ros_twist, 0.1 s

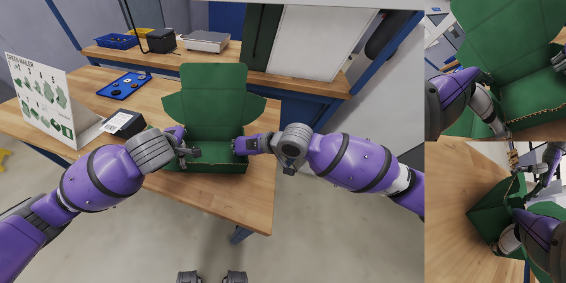R 504 -117 29, 56 -7 -83, 3 100 -6, 4, tips 15 38 123, 20 57 123, 4 57 124, -13 57 120. L 467 97 84, 16 -8 -98, -98 -11 -15, 96, tips 15 17 120, 21 -111 121, 4 -110 122, -12 -112 119. Base. Head 0 50. Camera 173 0 476, 64 0 -77, 0 -100 0

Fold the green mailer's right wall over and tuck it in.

right_twist: {linear: {x: 0.000, y: 0.000, z: 0.000}, angular: {x: 0.00, y: 0.00, z: 0.00}}
right_gripper: {position: 0.000}
right_thumb: {thumb_x: 0.000, thumb_y: 0.000, thumb_z: 0.000}
right_index: {index_x: 0.000, index_y: 0.000, index_z: 0.000}
right_middle: {middle_x: 0.000, middle_y: 0.000, middle_z: 0.000}
right_ring: {ring_x: 0.000, ring_y: 0.000, ring_z: 0.000}
left_twist: {linear: {x: 0.000, y: 0.000, z: 0.000}, angular: {x: 0.00, y: 0.00, z: 0.00}}
left_gripper: {position: 0.096}
left_thumb: {thumb_x: 0.000, thumb_y: 0.000, thumb_z: 0.000}
left_index: {index_x: 0.000, index_y: 0.000, index_z: 0.000}
left_middle: {middle_x: 0.000, middle_y: 0.000, middle_z: 0.000}
left_ring: {ring_x: 0.000, ring_y: 0.000, ring_z: 0.000}
cmd_vel: {linear: {x: 0.000, y: 0.000}, angular: {z: 0.00}}
head: {pan: 0.00, tilt: 0.00}
